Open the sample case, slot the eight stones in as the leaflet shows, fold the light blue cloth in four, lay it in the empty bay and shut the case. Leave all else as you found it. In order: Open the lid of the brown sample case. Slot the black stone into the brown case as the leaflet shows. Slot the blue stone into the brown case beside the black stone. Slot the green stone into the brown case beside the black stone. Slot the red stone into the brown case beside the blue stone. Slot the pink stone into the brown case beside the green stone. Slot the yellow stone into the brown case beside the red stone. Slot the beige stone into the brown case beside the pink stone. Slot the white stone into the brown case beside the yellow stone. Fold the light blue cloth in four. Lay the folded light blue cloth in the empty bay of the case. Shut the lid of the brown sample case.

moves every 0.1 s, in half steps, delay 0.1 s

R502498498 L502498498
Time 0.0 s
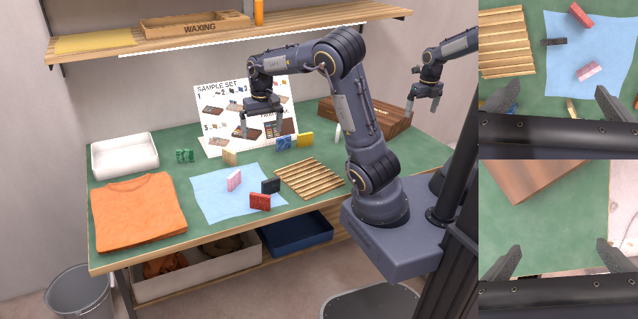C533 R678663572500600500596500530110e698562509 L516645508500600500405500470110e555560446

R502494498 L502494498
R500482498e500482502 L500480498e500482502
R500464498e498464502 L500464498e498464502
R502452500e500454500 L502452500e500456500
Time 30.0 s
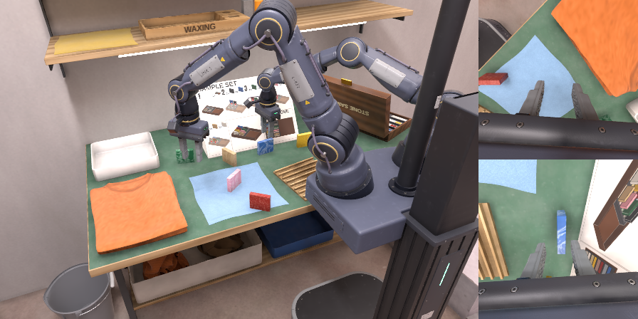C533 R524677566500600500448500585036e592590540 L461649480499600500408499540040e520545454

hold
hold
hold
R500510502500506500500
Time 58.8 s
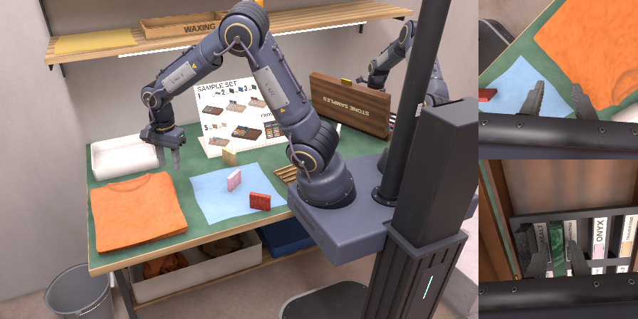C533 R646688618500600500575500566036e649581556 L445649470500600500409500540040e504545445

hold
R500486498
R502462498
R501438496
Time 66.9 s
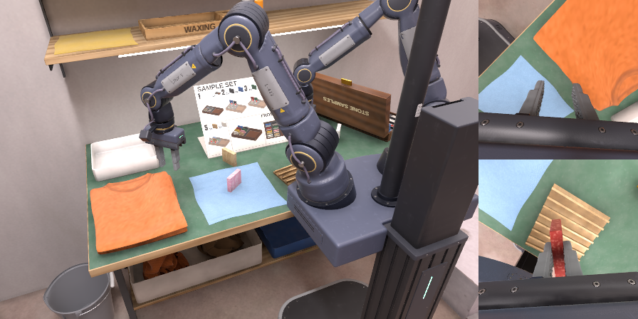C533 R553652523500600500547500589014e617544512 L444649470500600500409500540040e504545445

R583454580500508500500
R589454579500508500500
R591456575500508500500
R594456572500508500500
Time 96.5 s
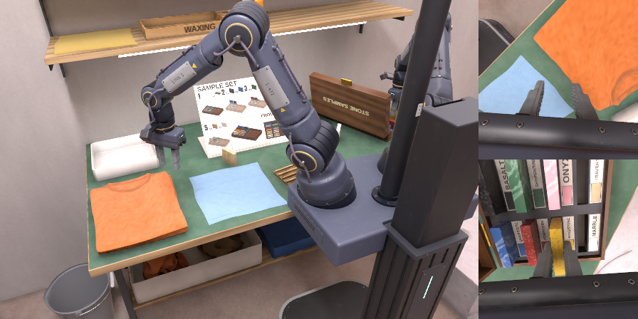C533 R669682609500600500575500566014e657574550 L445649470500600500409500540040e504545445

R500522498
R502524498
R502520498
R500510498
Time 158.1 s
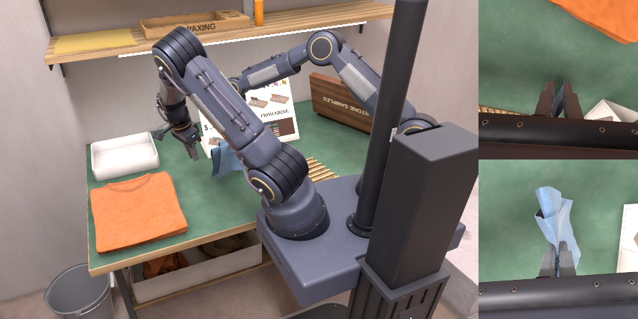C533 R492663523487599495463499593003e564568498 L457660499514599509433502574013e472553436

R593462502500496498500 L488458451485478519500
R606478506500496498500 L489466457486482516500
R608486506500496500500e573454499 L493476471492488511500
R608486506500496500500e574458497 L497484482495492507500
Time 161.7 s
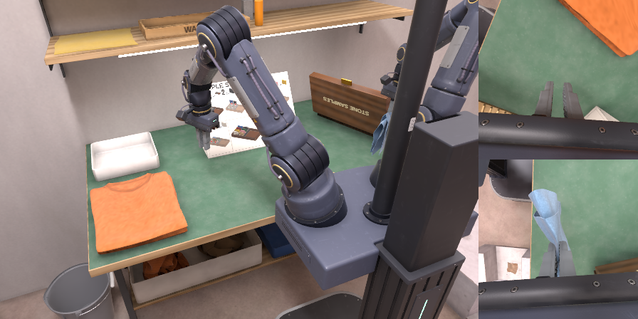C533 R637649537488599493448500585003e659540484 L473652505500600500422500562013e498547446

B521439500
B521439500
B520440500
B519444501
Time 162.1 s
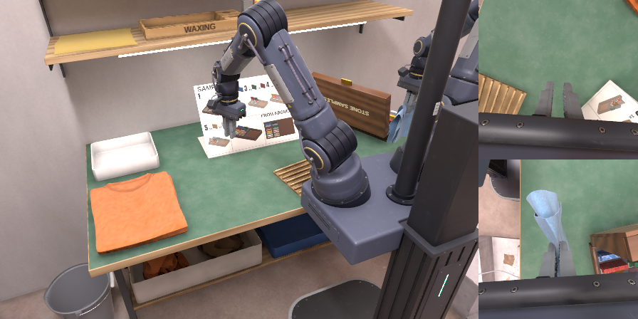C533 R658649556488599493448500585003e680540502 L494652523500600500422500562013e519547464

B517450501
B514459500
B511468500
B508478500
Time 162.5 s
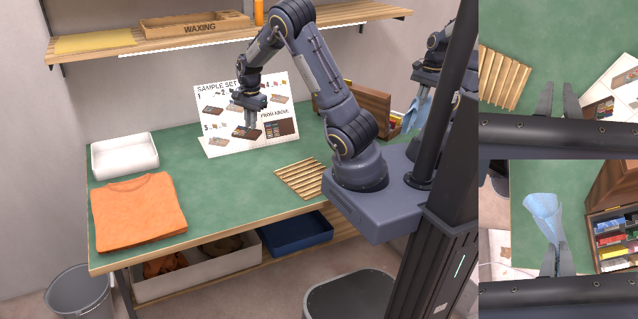C533 R673649568488599493448500585003e695540515 L509652535499600500422499562013e534547476

R497498496 B504490500
hold
hold
hold
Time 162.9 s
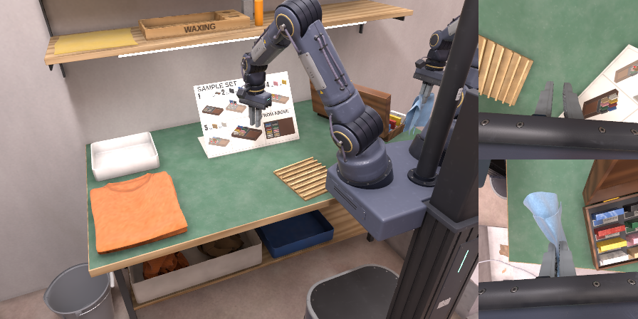C533 R675649570488599493448500585003e697540517 L511652537500600500422500562013e536547478

hold
hold
hold
hold
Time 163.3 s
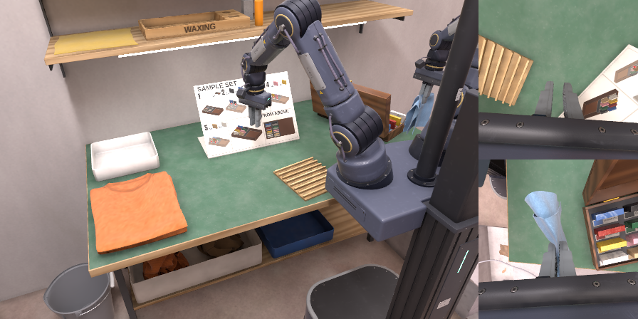C533 R675649570488599493448500585003e697540517 L511652537500600500422500562013e536547478

hold
hold
hold
hold
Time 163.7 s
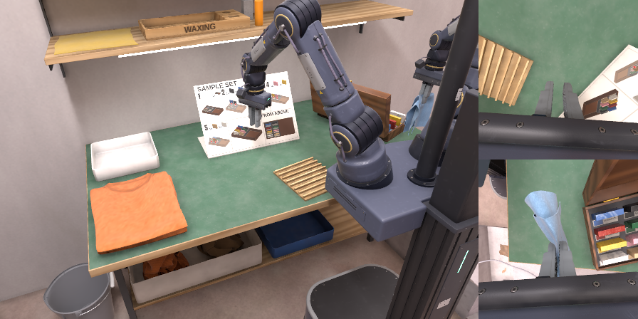C533 R675649570488599493448500585003e697540517 L511652537500600500422500562013e536547478

hold
hold
hold
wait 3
R500498502
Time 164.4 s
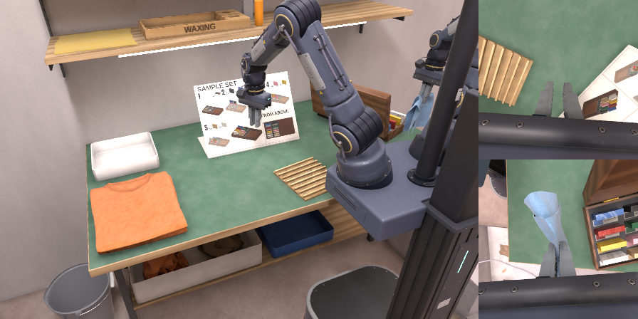C533 R675649570488599493448500585003e697540517 L511652537500600500422500562013e536547478

R497498523505496503500
R495496547509492509500
R493492572516490512500
R488490593521488515500
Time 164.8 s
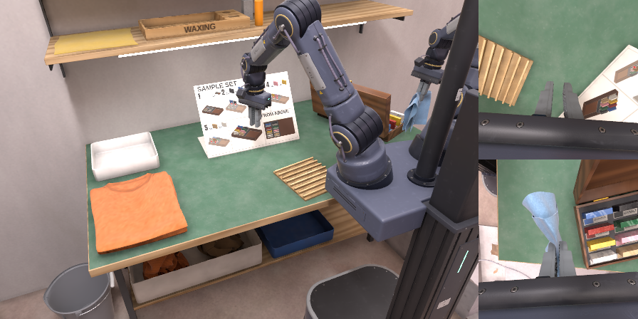C533 R674649580483599499444491582003e696541522 L511652537500600500422500562013e536547478

R481492602523488517500
R474492605523488519500
R465492603525490518500
R456494598527492520500
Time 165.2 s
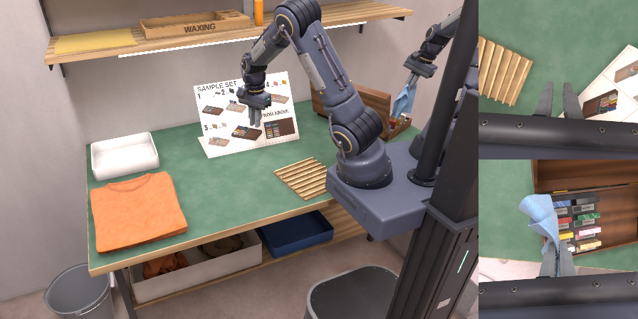C533 R668647603470595513439471574003e695544533 L511652537500600500422499562013e536547478

R444496594528496522500
R435498587528498524500
R426500584528498524500
R425498578528500522500
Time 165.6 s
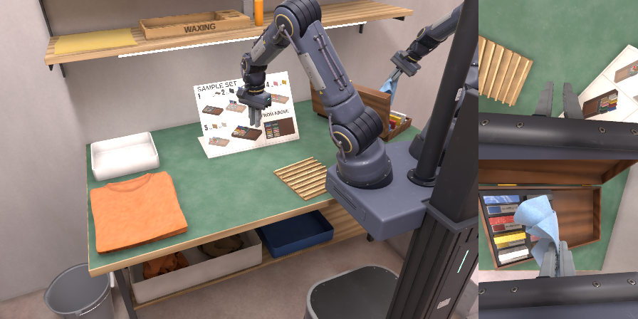C533 R655647623455584530444447564003e695550545 L511652537500600500422499562013e536547478

R423500577526500522500
R426502572521500519500
R432504569516500514500e509554557
R437506564512502510500
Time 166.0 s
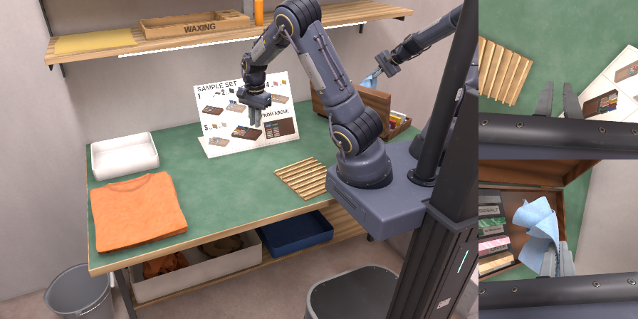C533 R639648640445572542452431554003e697560557 L511652537500600500422499562013e536547478

R440508560507502507500
R438508560
R440510558
R442512558
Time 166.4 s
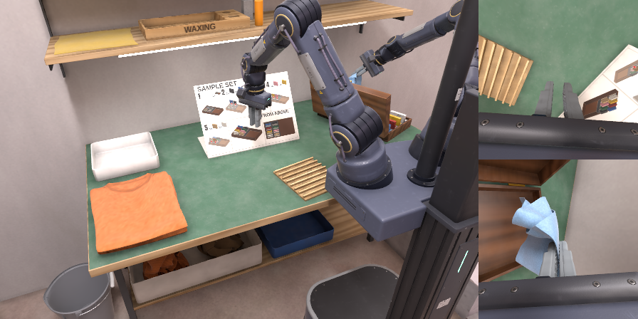C533 R626651654443569544454429553003e688569567 L511652537500600500422499562013e536547478

R444512557
R442512559
R444512559
R448510555
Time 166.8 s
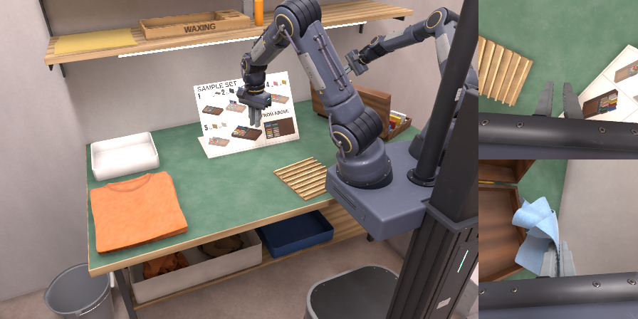C533 R614654668443569544454429553003e675580576 L511652537500600500422499562013e536547478

R460508543502500502500
R474504528
R488500512
hold
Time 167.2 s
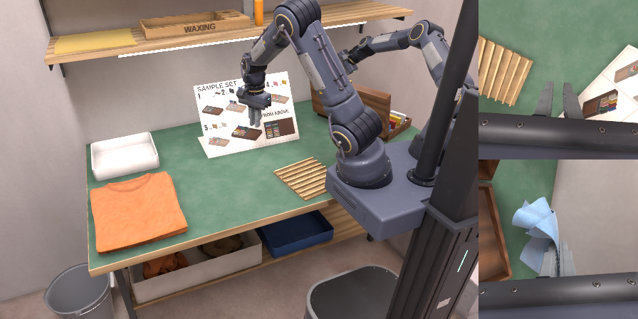C533 R607656675443569544454428552003e668589580 L511652537500600500422500562013e536547478

R502498498
hold
hold
hold
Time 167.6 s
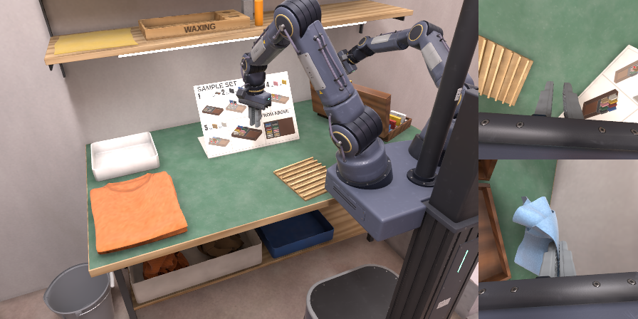C533 R607656675443569544454428552003e668589580 L511652537500600500422500562013e536547478

hold
hold
hold
hold
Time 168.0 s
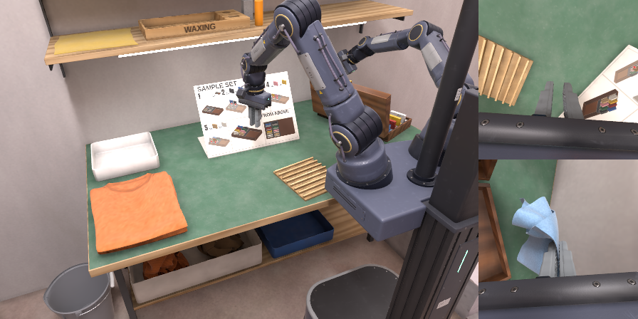C533 R607656675443569544454428552003e668589580 L511652537500600500422500562013e536547478

hold
hold
hold
hold
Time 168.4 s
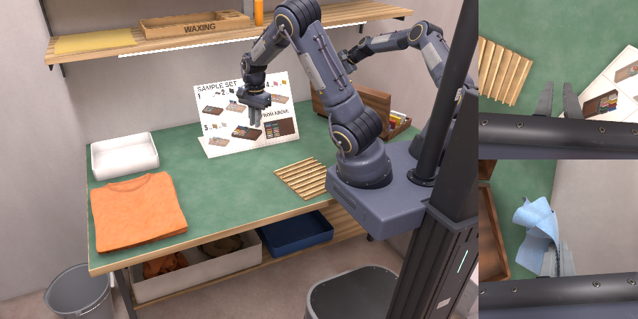C533 R607656675443569544454428552003e668589580 L511652537500600500422500562013e536547478

hold
hold
hold
hold
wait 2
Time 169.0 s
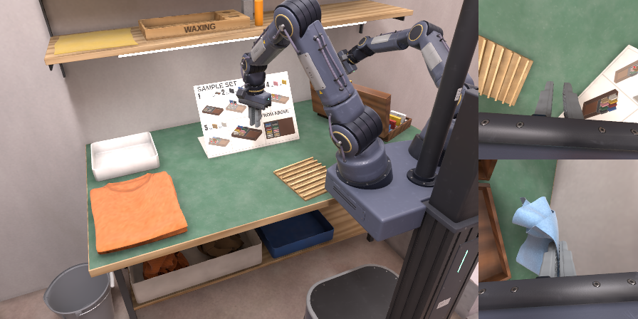C533 R607656675443569544454428552003e668589580 L511652537500600500422500562013e536547478

hold
hold
R507520493498500498500
R514542486
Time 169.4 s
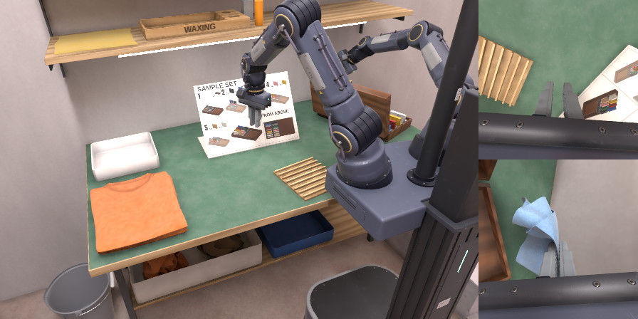C533 R608657675443570544454429553003e668589580 L511652537500600500422500562013e536547478

R521552477495500497500
R527550467493500495500
R538546458493500491500
R545540451491500491500e515478492
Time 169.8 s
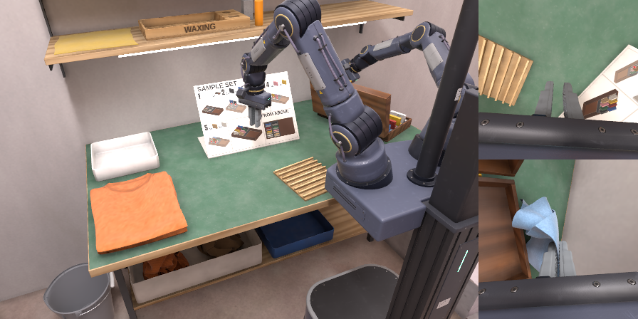C533 R614669668446574541451433556003e672589580 L511652537500600500422500562013e536547478

R545536449488500490500e509478493
R543538451486500488500e507484493
R543538451486500486500e501488494
R541538453484500486500e495492495
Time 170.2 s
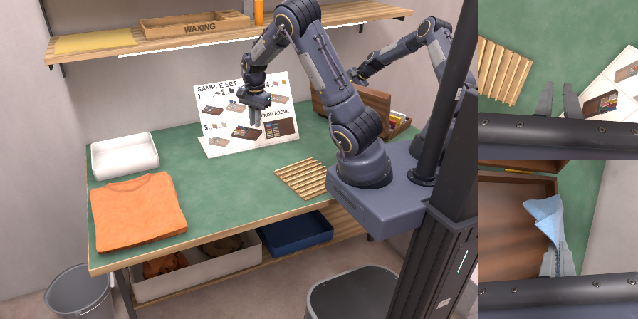C533 R623678657453582533446443562003e675584578 L511652537500600500422500562013e536547478

R539536453484500486500
R538536456483498484500
R532536461483500484500
R529536465484500486500
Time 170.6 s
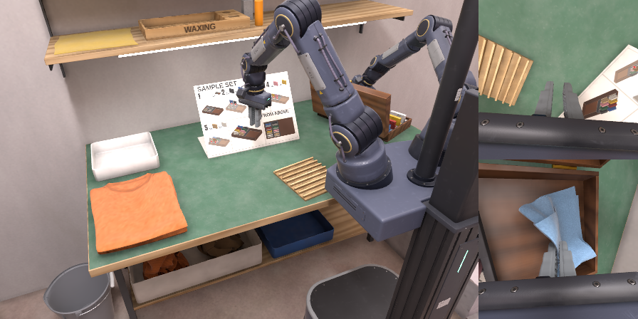C533 R631686648462590522440458568003e673583577 L511652537500600500422499562013e536547478

R528534469486500488500
R526530472491500491500
R520522475493500493500
R517516481495500495500
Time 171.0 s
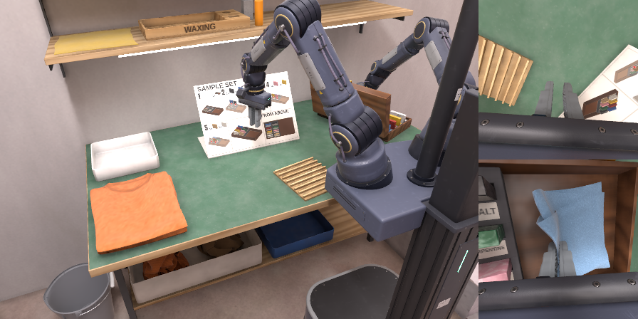C533 R636693642468594515438468571003e671584578 L511652537500600500422500562013e536547478

R508508489
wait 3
R502498498500500500515
R502498498500500500511
hold
hold
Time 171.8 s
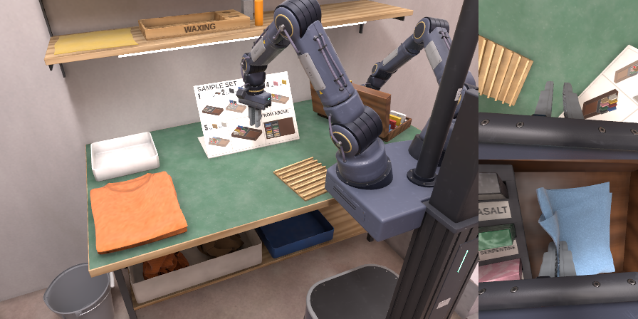C533 R637694641469594514438469572003e672584578 L511652537500600500422500562013e536547478

hold
hold
R502496498
R507484491
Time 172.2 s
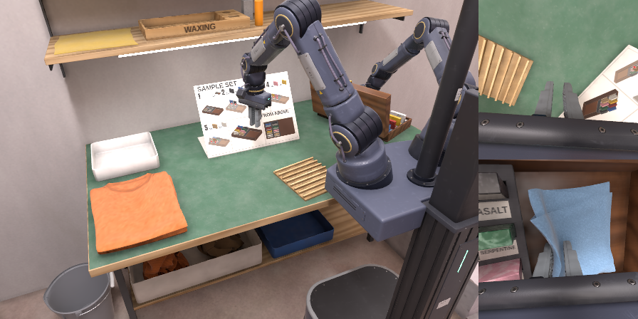C533 R638694641469594514438469572014e672584578 L511652537500600500422500562013e536547478

R512470486
R512460484
R512454486
R511444490497500494500
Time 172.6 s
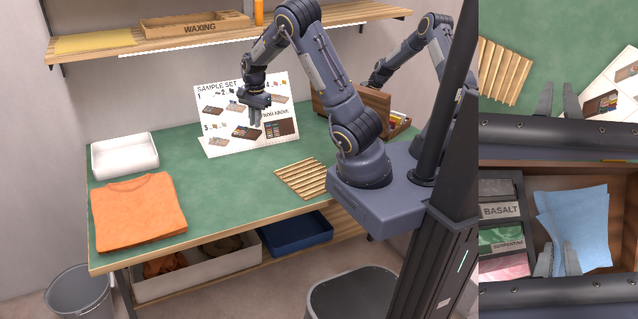C533 R640687638469594514438469572014e674577574 L511652537500600500422500562013e536547478

R509440491494500487500
R507446493489500479500e448472480
R511462492486502472500e438490489
R511468490485502466500
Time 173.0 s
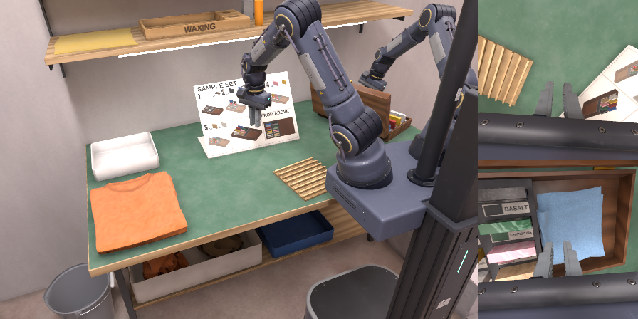C533 R642676637481598508435481573014e665571570 L511652537500600500422499562013e536547478

R514468486487502466540
R514462457498502472540
R513458425509502478540
R510456407515502479540
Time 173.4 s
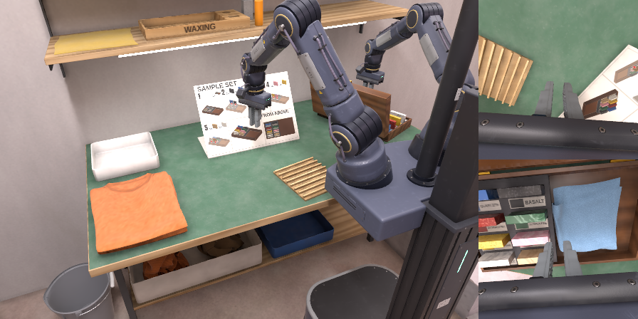C533 R644668630503600503434500575014e656563562 L511652537500600500422500562013e536547478

R504456408517500479540
R493446414517500479540
R483434428517500481529e463448405
R469422446517500479500
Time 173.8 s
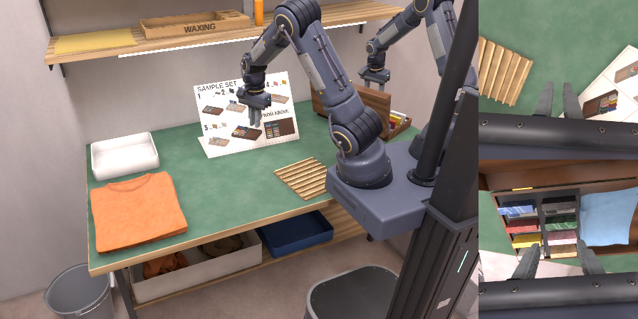C533 R644657611518597516435500576054e650548542 L511652537500600500422500562013e536547478

R460414464517500479500
R452410479517500479500
R446410490517500479500
R438418493517500479500
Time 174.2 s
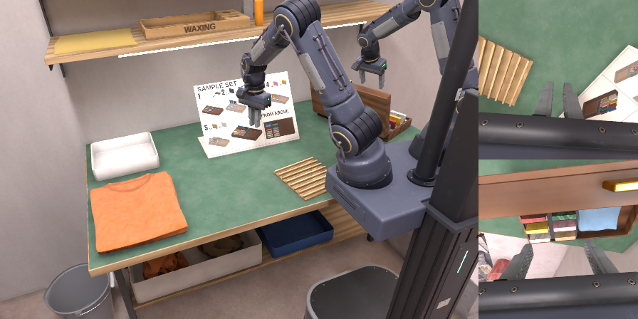C533 R634638604532590528434500576075e643544526 L511652537500600500422500562013e536547478

R432424490517500479500
R421440484517500479500e433522460
R416466479517500481500e423534463
R417498476517500481500e418544470
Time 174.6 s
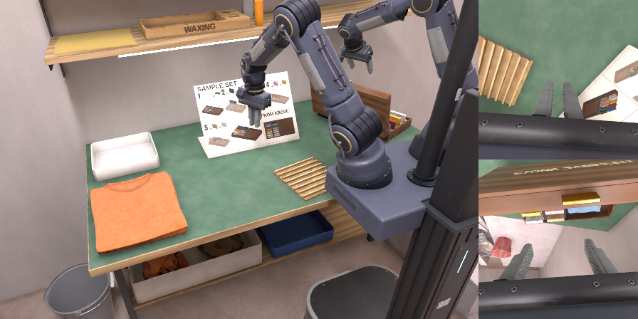C533 R618624602546580540435500576075e630548518 L511652537500600500422500562013e536547478

R430526478514500484500e422548480
R457538486509498491500
R483536493503498495500
R497520496
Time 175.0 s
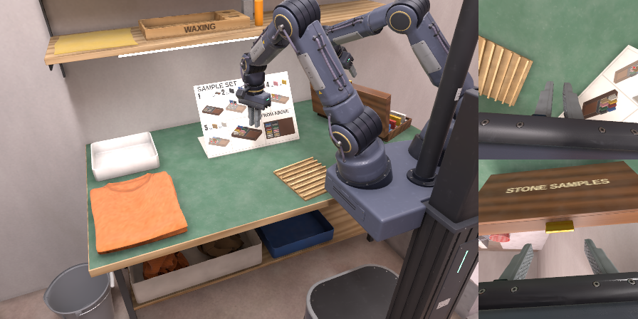C533 R605629598553571546434500575075e617556515 L511652537500600500422500562013e536547478

hold
hold
hold
R513514508
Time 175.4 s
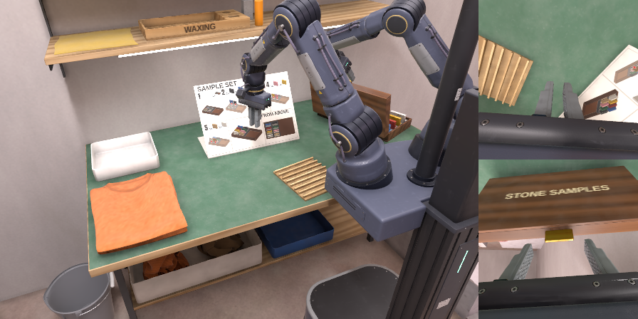C533 R604631598553571546434500575075e617556515 L511652537500600500422500562013e536547478

R523530519
R528534522
R523526517
R513514508
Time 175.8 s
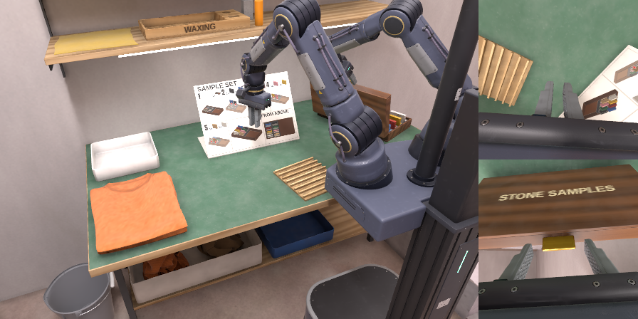C533 R609637602553571546434500575075e616558518 L511652537500600500422500562013e536547478

hold
hold
R504498499500500500468
hold
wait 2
